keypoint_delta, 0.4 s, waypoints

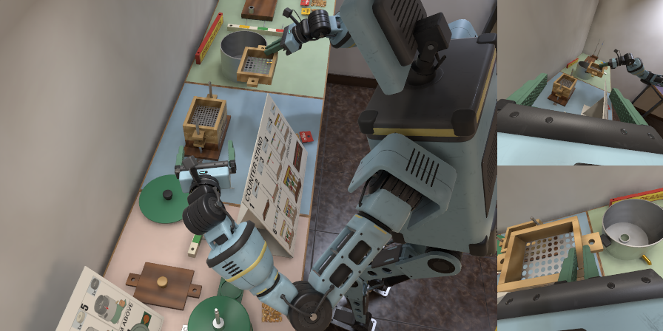R 64 982 1314, -78 60 15, 20 1 98, 12. L -110 825 714, -5 13 99, 99 -8 6, 110. Base. Camera 1220, -1 78 63, 100 1 0

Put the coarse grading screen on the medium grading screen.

R381495416501499507496499485 L500500500
